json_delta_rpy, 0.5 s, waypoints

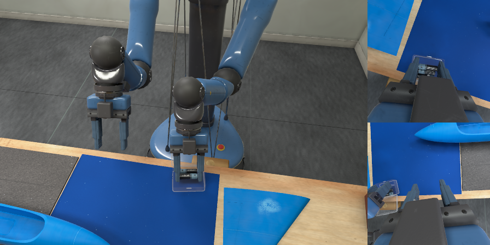R 711 -164 130, 53 5 -85, 10 -99 1, 55. L 722 37 45, 52 9 -85, 18 -98 0, 49. Camera 1119 85 702, -66 -10 -74, -16 99 0

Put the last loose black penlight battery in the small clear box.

{"right": {"position": {"x": 0.2, "y": 0.2, "z": -0.1}}, "left": {"position": {"x": 0.5, "y": 0.2, "z": -21.5}, "grip": 0.37}}
